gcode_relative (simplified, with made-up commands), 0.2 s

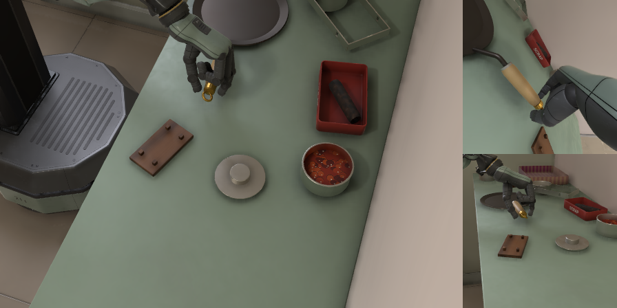R 666 -185 52, 13 -41 -90, 99 12 8, 20, tips 20 29 149, 20 83 150, 8 53 89, -13 48 80. Camera 1010 -949 1122, -19 49 -85, 93 36 0

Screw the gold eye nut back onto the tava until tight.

G91 G1 X-1.6 Y-0.3 Z0.3 A1.2 B-11.4 C-0.1 S19.8
